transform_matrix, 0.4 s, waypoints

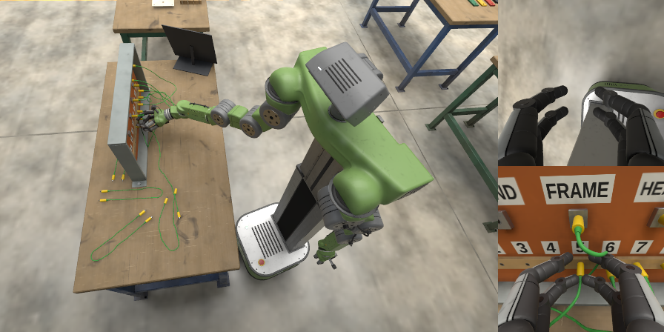R 573 -682 945, 92 -21 -33, -22 -97 0, 22, tips 18 -19 146, 18 19 147, -18 8 142, -18 -11 143. L -148 274 571, -27 11 -96, 96 1 -27, 40, tips 18 28 147, 18 -28 147, -18 -28 147, -18 28 147. Base. Camera 485 329 2112, -26 -42 -87, -92 39 8
right matrix: 0.324 -0.224 0.919 0.573 -0.073 -0.975 -0.211 -0.682 0.943 0.001 -0.332 0.945; gripper: 0.022; thumb: 0.018 -0.019 0.146; index: 0.018 0.019 0.147; middle: -0.018 0.008 0.142; ring: -0.018 -0.011 0.143
left matrix: 0.026 0.963 -0.270 -0.148 0.994 0.005 0.113 0.274 0.111 -0.271 -0.956 0.571; gripper: 0.040; thumb: 0.018 0.028 0.147; index: 0.018 -0.028 0.147; middle: -0.018 -0.028 0.147; ring: -0.018 0.028 0.147
base: 0.000 0.000 0.000

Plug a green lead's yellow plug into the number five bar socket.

right matrix: 0.315 -0.224 0.922 0.569 -0.067 -0.975 -0.213 -0.681 0.947 0.006 -0.322 0.945; gripper: 0.021; thumb: 0.018 -0.019 0.147; index: 0.018 0.019 0.146; middle: -0.018 0.002 0.140; ring: -0.018 -0.003 0.141
left matrix: 0.023 0.963 -0.269 -0.147 0.994 0.008 0.113 0.274 0.111 -0.269 -0.957 0.571; index: 0.018 -0.028 0.146; middle: -0.018 -0.028 0.146; ring: -0.018 0.028 0.146
base: 0.001 0.000 0.002
